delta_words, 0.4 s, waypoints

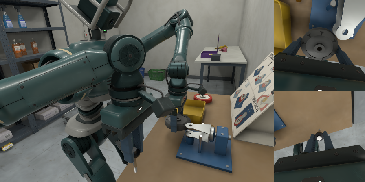R -24 246 285, 0 100 0, -56 0 -83, 25. L 135 354 564, 0 100 0, -44 0 -90, 99. Base. Camera 419, -3 35 93, 100 7 0

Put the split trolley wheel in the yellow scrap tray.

R right 0 tipaway 0 close 25 L right 66 up 22 away 142 tipaway 0 close 14 B500500500
